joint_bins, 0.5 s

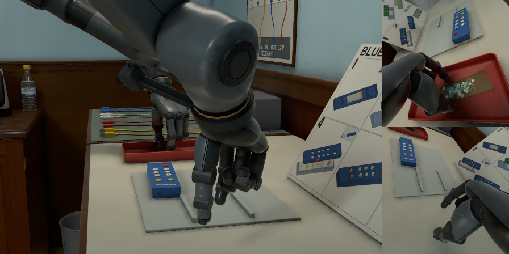R joints 9 97 -42 125 97 -23 -18, 421 -300 76, -10 11 -99, 74 68 0, 27, tips 17 16 124, 26 76 125, 6 43 75, -13 40 66. L joints 44 74 -71 104 109 -36 -53, 493 232 23, -3 -3 -100, -30 95 -1, 21, tips 17 -20 124, 26 -73 125, 6 -43 75, -13 -40 66. Torso joints 709. Camera 230 -805 275, 29 94 -19, 95 -30 0

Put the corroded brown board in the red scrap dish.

121 159 136 150 152 141 122 83 128 126 128 128 130 128 128 128 128 128 128 128 132 158 131 160 137 138 143 83 128 133 128 128 123 128 128 128 128 128 128 128 128
